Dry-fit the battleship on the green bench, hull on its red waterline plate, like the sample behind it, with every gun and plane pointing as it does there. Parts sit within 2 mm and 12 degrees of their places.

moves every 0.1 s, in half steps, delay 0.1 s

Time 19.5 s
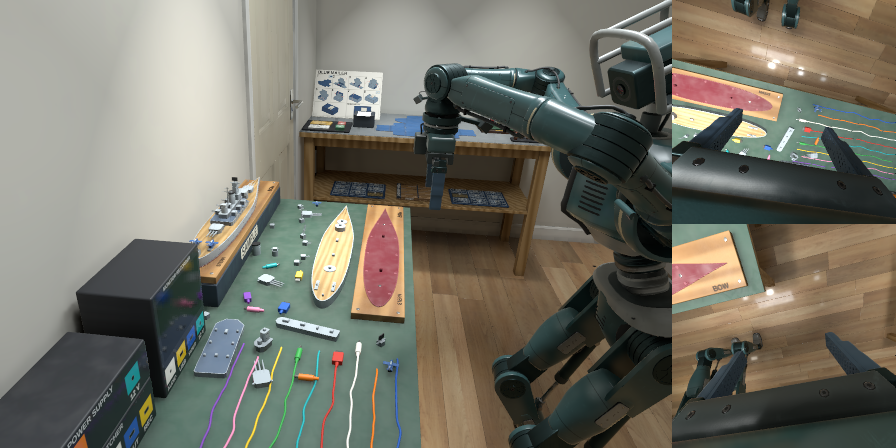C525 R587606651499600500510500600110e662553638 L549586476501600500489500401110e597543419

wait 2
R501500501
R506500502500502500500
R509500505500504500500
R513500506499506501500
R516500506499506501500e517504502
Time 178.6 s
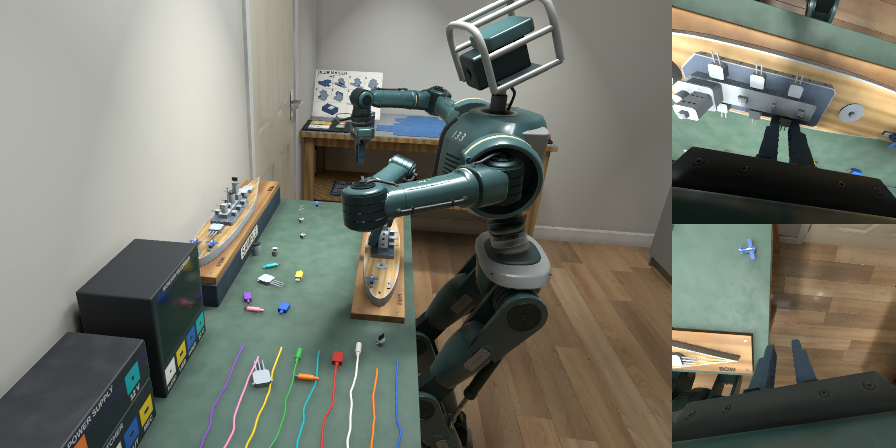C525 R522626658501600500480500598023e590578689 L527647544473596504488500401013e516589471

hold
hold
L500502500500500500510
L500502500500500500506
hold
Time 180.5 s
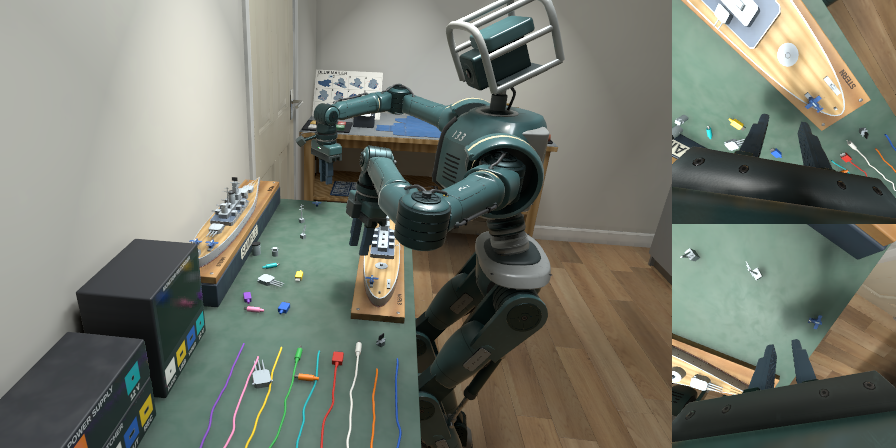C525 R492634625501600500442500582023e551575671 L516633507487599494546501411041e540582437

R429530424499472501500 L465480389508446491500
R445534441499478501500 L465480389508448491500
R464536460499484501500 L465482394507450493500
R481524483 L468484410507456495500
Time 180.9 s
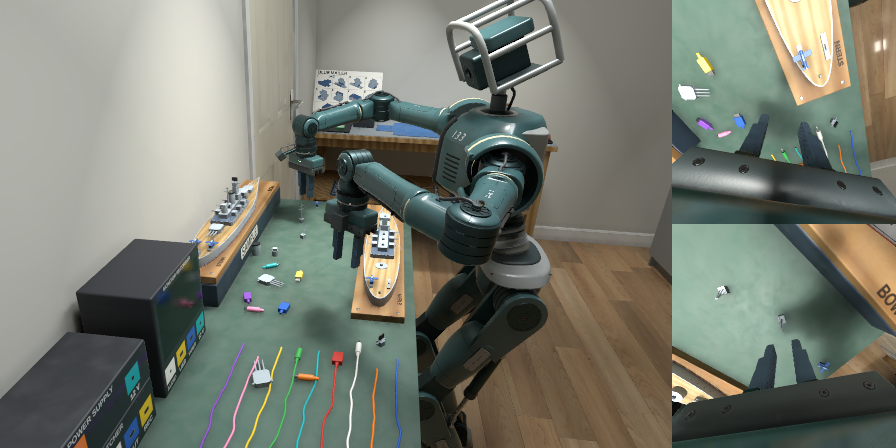C525 R478640610501600500427501569023e536579656 L508629484497600497576500435041e557582427

R494510495 L476486431505466497500
R499500501501500501500 L488492460503480497500
hold
hold
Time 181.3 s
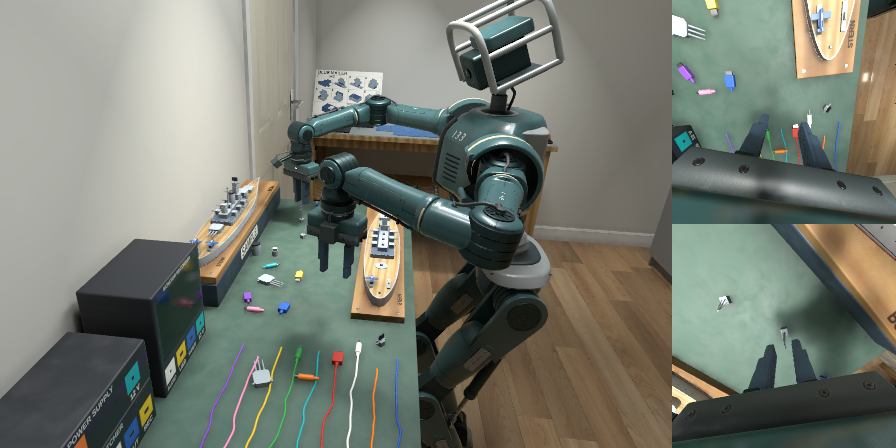C525 R476643607501600500425500566023e534580653 L503626469500600501590500456041e563582425

R501500501
hold
hold
hold
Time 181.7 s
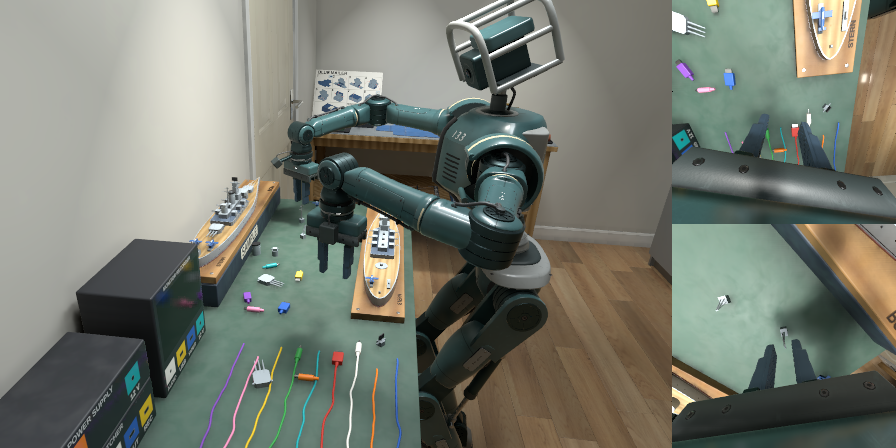C525 R476643608501600500425500566023e534580653 L503627469501600500590500456041e563582425

R500520500
R500540500500502500500
R500562500500504500500e496520496
R500568500
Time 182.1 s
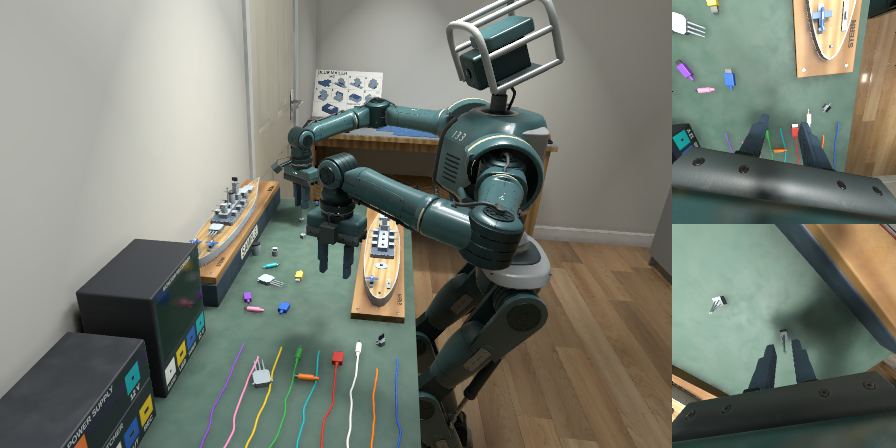C525 R476649608501600500425500567023e534582653 L503627469501600500590500456041e563582425

R500558500
R500542500
R500522500
hold
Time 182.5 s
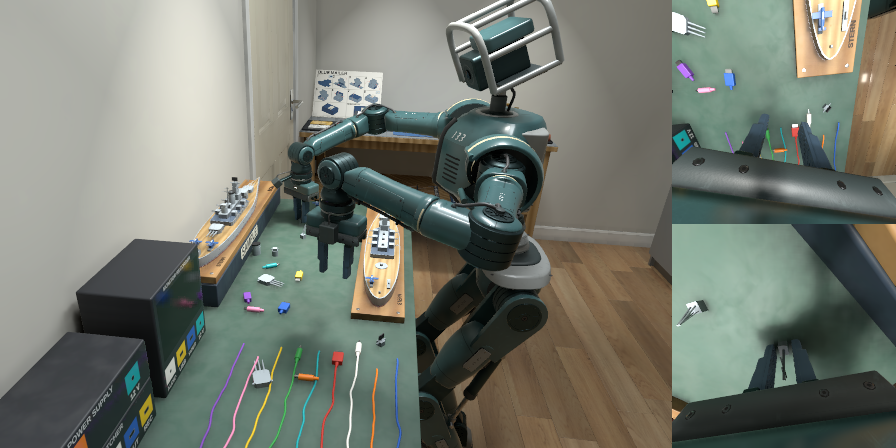C525 R476660608501600500426500567023e534587651 L503626469501600500590500456041e563582425

hold
R500498500500500500487
hold
hold
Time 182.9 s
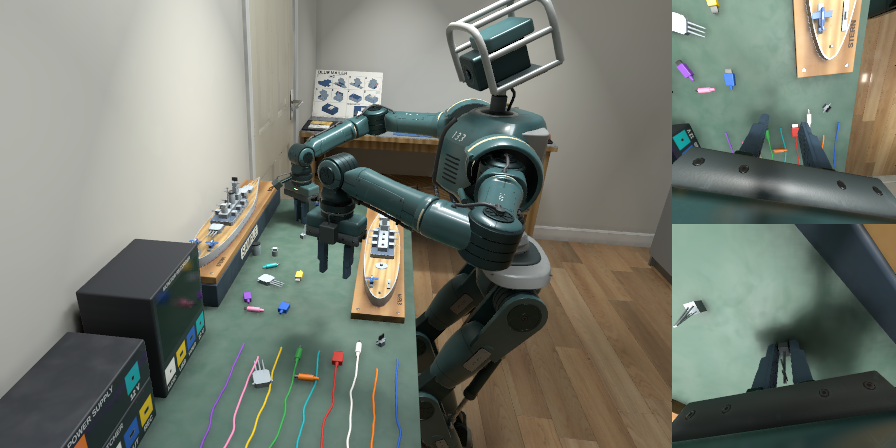C525 R476660608500600500426500567013e534588651 L503627469501600500590500456041e563582425

R500500500500500500497
hold
R500500500500500500497
R500500500500500500497
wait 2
R512478489500506500500
R525454474500512500500
R547444450500522500500
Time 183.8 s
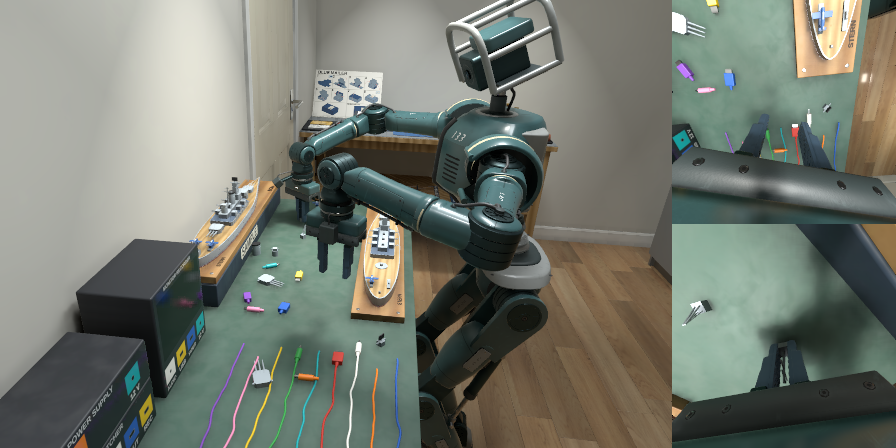C525 R477657606500600500428500569012e534587652 L503627469501600500590500456041e563582425

R567452431500530500500
R579464420500536500500e497476495
R584470417500538500500e492474485
R584474414500538500500
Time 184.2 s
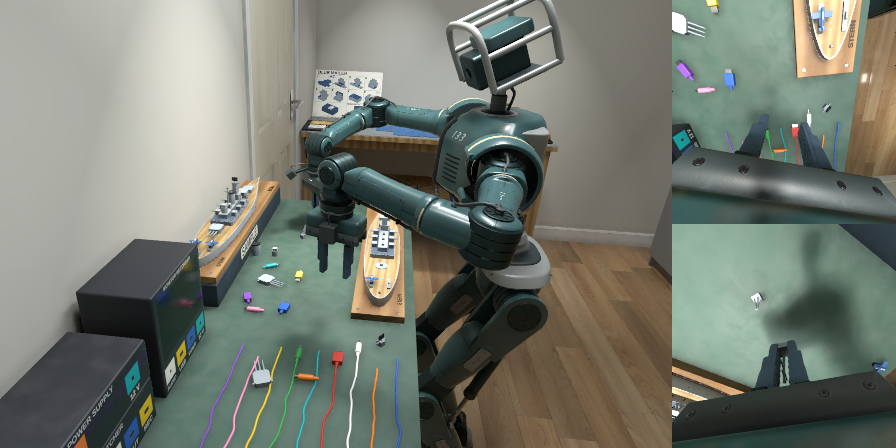C525 R491648592500600500445500583012e534581652 L503626469501600500590500456041e563582425

R584476414501538499500
R583474416499538499500
R583476416499540499500
R583476416500540500500
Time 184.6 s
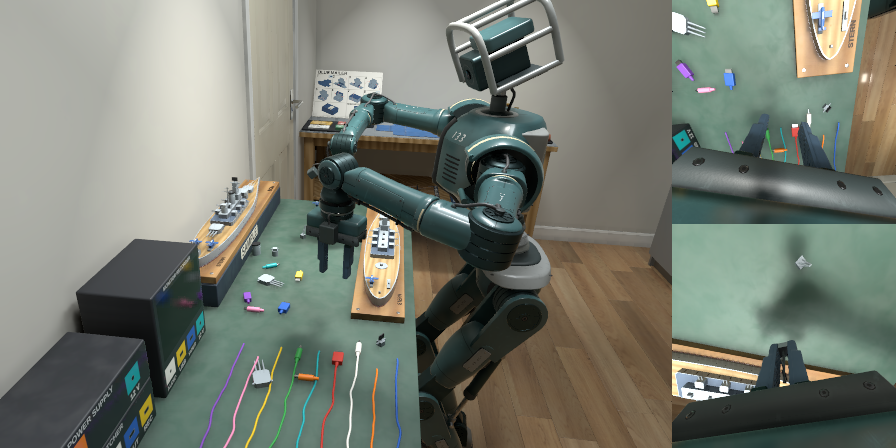C525 R509642574500600500469500595012e531578646 L503627469501600500590500456041e563582425

R584476414500540500500e476480431
R584480414500538500500e478476425
R581488417500538500500
R567506434499532499500
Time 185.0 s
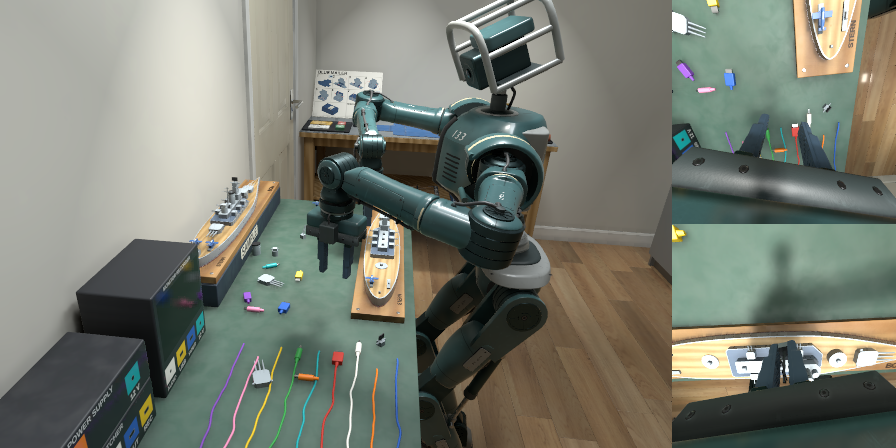C525 R526638556500600501496499600012e526573632 L503627469501600500590500456041e563582425

R548518452499522499500
R524518476499512499500
R508508491
hold
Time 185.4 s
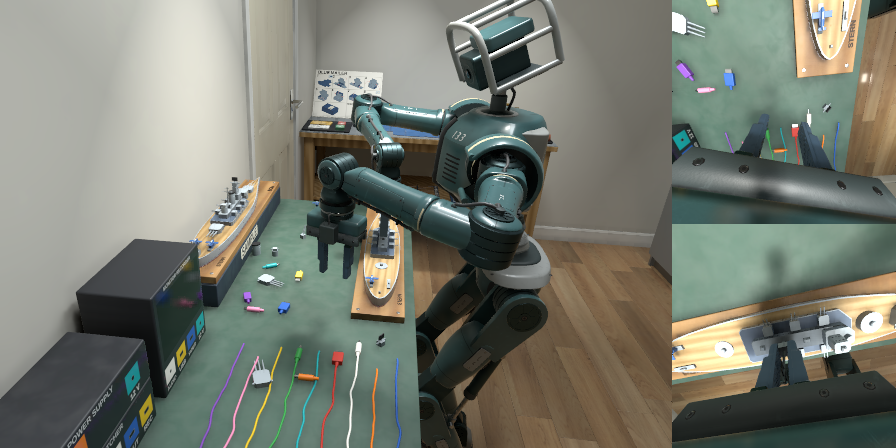C525 R535641547501600500510500599012e524574621 L503627469501600500590500456041e563582425

R500500500500500500500
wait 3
R500502500500502500500
R501506501500506500500
R501510501
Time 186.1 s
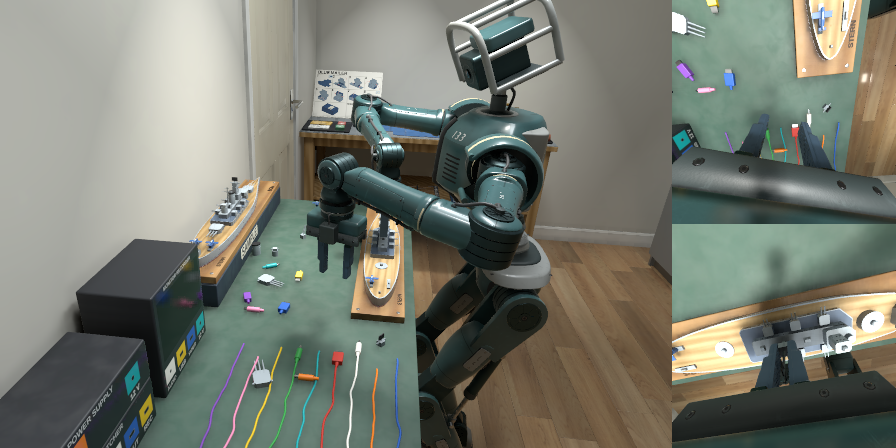C525 R535641547501600500511500599012e524574621 L503627469501600500590500456041e563582425

R501510501
R500510500
R500510500
R500508500
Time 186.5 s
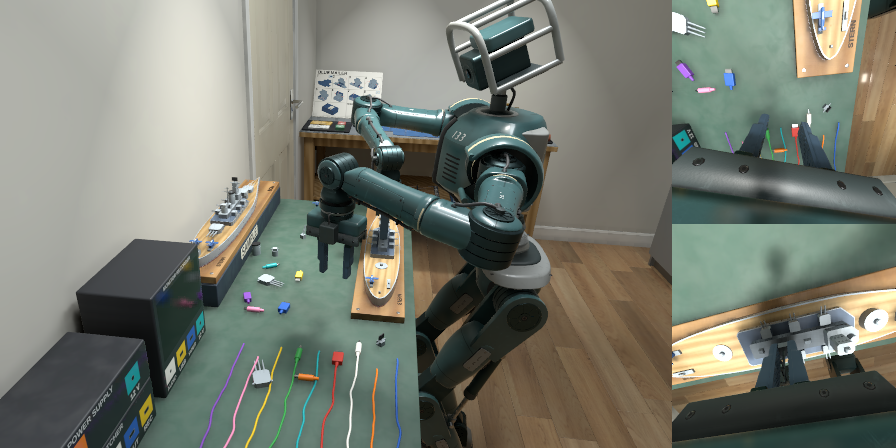C525 R535643548501600500513500599012e524575621 L503627469501600500590500456041e563582425

hold
R500502500
hold
hold
R500500500500500500509
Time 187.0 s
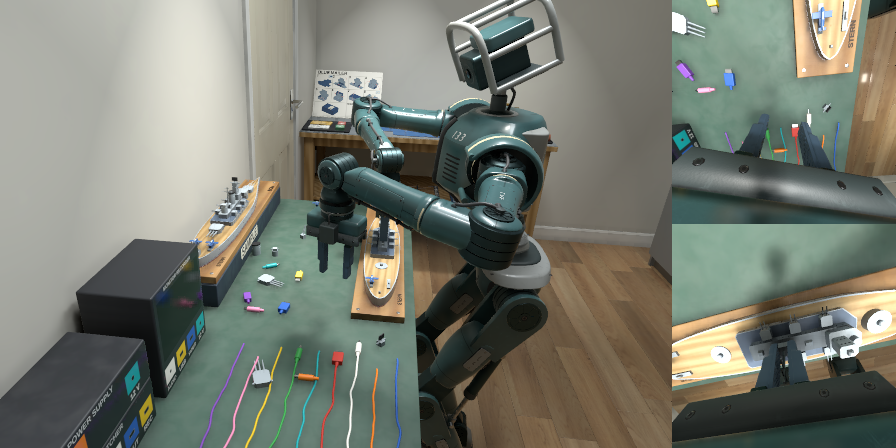C525 R535644548501600500513500599012e524576620 L503627469501600500590500456041e563582425

hold
hold
hold
hold
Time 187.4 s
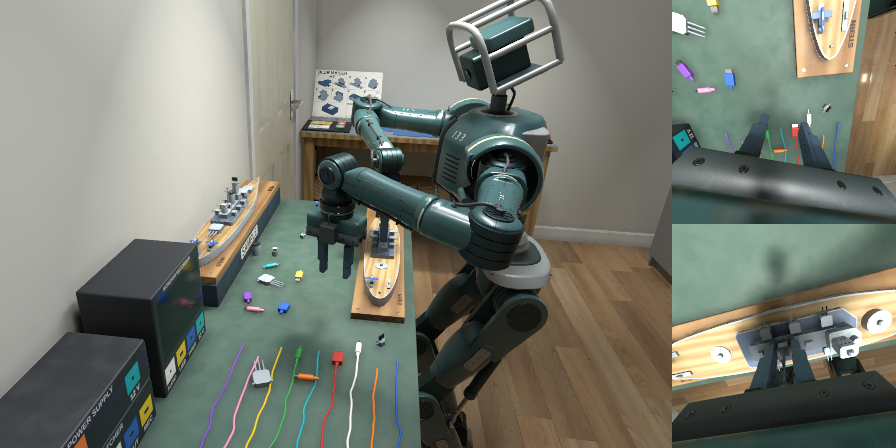C525 R535644548501600500513500599021e523576620 L503627469501600500590500456041e563582425

hold
hold
R500466500 L485510481500490500500
R500430500 L468524461500480500500
R499412499 L451538441500468500500
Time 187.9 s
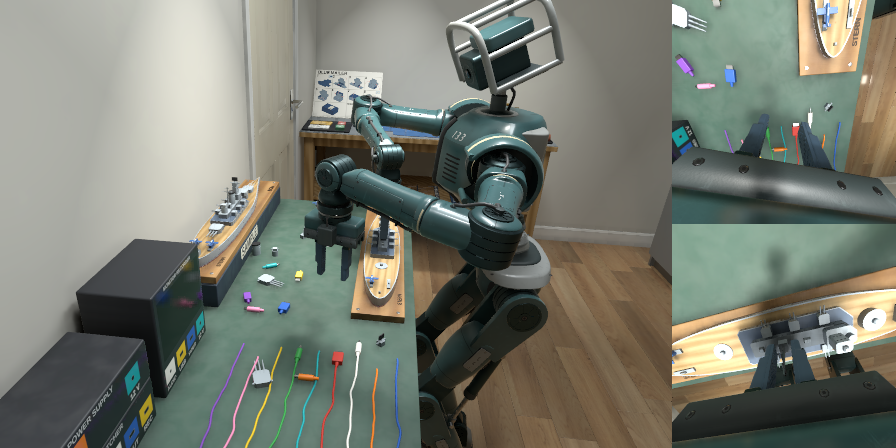C525 R535639548500600500513500599021e524575621 L501628467500600500592500460041e563582425

R499418507 L443544428500462500500
R493442547500498500500 L437548423500458500500e479504506
R489466594500494500522 L436548422499458501500e475504510
R486486621500494500500 L436548422499458501500e467504513
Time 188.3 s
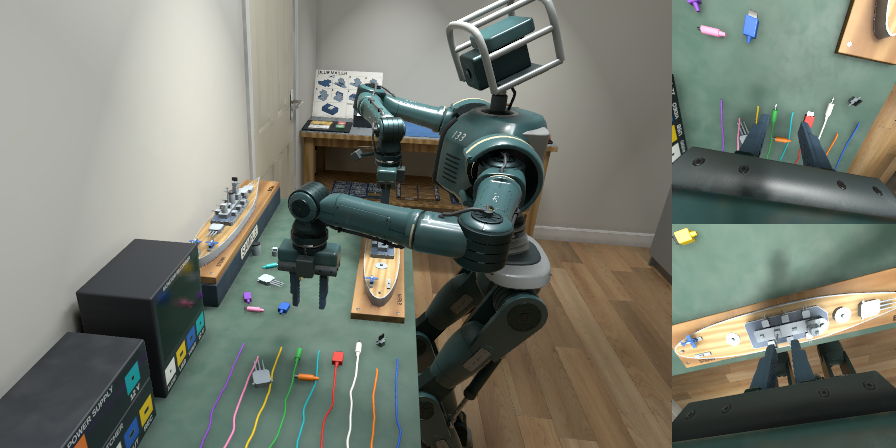C525 R534625554500600500512500599021e526567625 L489637452501600501599499487041e560583426

R485494626501494499500 L436550422499458501500
R485498626501494499500 L437554423500458500500
R485500626501492499500e571512619 L440556429500460500500
R486500627500492500500e585510612 L454554446499470501500
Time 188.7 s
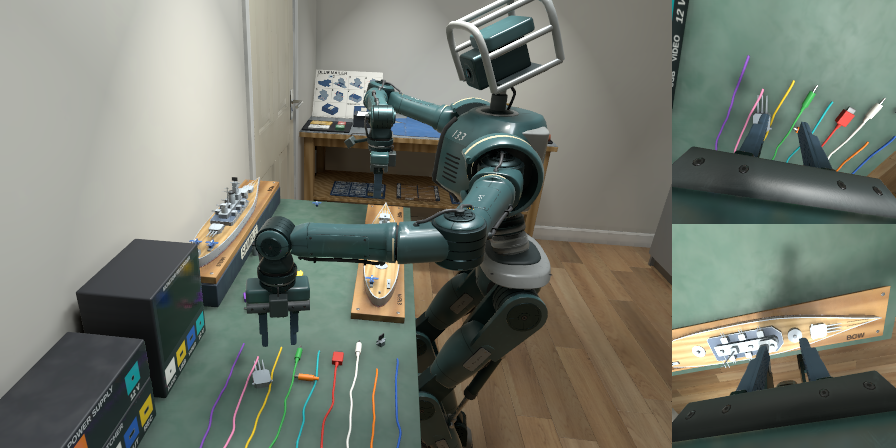C525 R531623580500600500507500600043e535569651 L476648436501600501599499517041e552585430

R486500624500494500500 L469548462499480501500
R486500624501494499500 L485530481499490501500
R485500626501494499500 L494512495
R485498626503494500500
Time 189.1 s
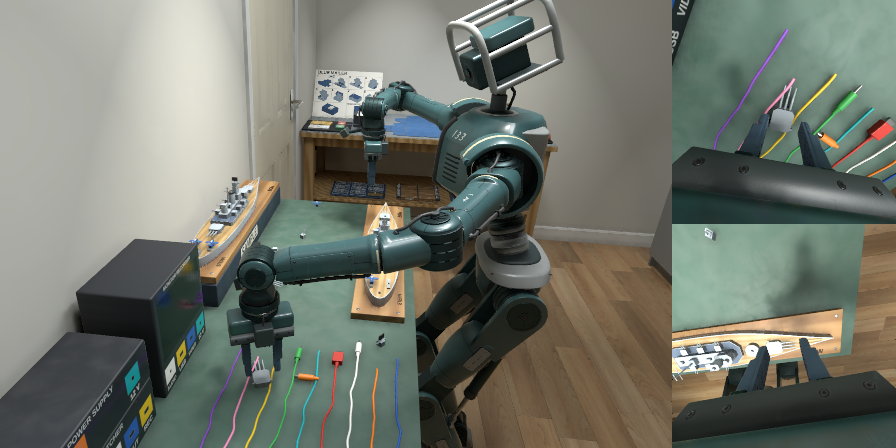C525 R528623606501600499502501600043e554572673 L470656429501600501596499529041e544589435

R486498624501494501500
R485498623500492500500
R485500626501492499500
R485502626503494500500
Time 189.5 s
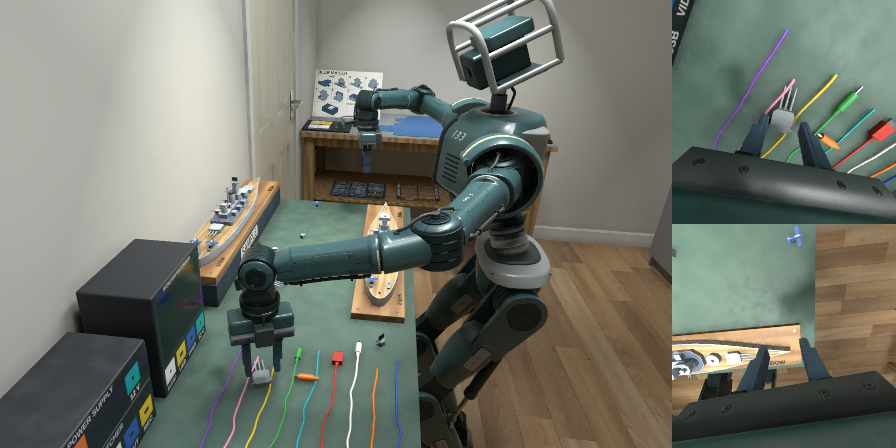C525 R525623632500600499497501600043e574577685 L470656429500600500596500529041e544589435

R485506620501494501500
R488516601500494500500
R490522574
R494518540
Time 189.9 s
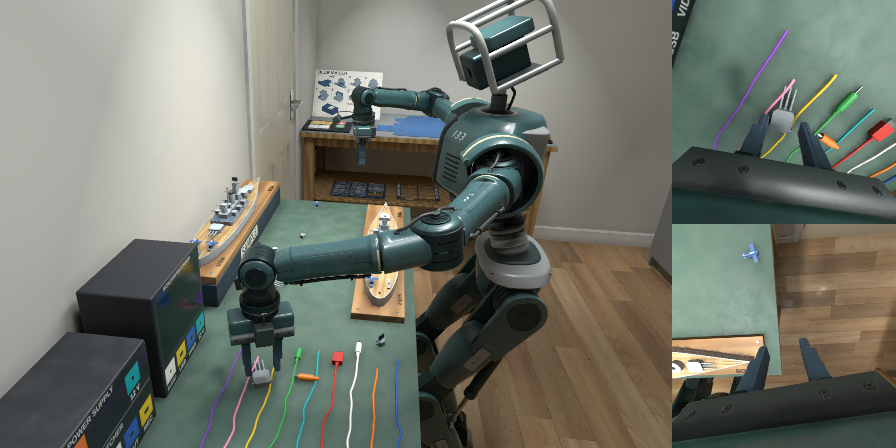C525 R523625655501600499493501600043e588580689 L470656429500600500596500529041e544589435

hold
R500500500
hold
hold
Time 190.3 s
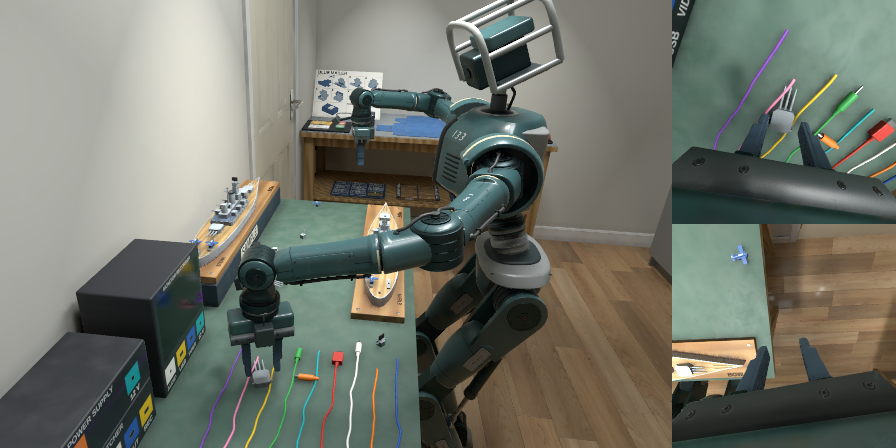C525 R522626658501600500493500600043e590581689 L470656429500600500596500529041e544589435

hold
hold
R499500499
hold
R499500499
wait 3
L499510499500502500500
L497522497500504500500
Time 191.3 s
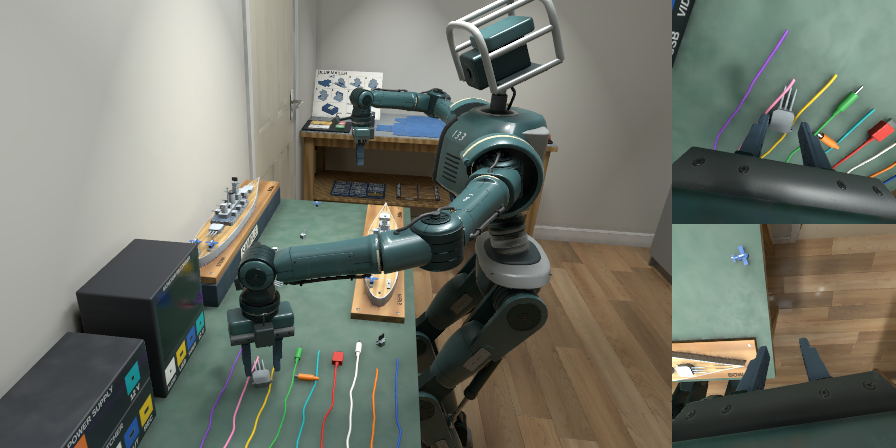C525 R522626658501600500493500600043e589581689 L470656429500600500596500529041e544589435

L497526497500504500500
L499520499
L500512500
hold
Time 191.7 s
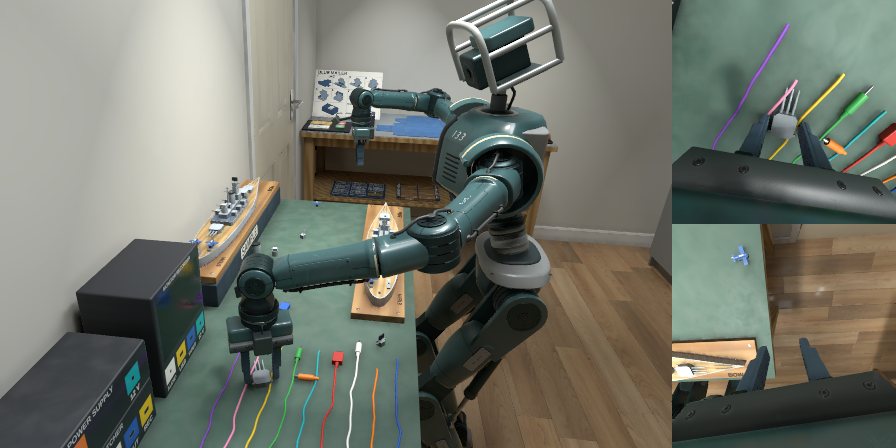C525 R522626658501600500493500600043e589581689 L470660429500600500596500527041e543590435

hold
L499500501500500500486
hold
hold
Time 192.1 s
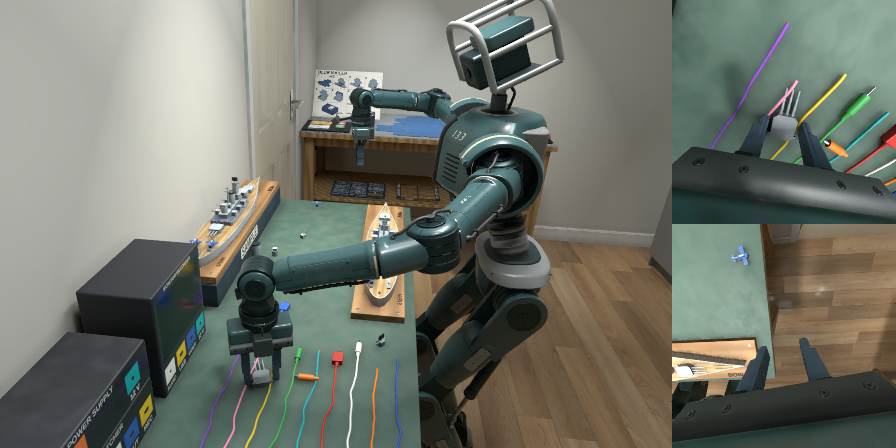C525 R522626658501600500493500600043e589581689 L470661429500600500596500527038e543591436

hold
L500500500500500500495
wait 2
L500478500
L503456505
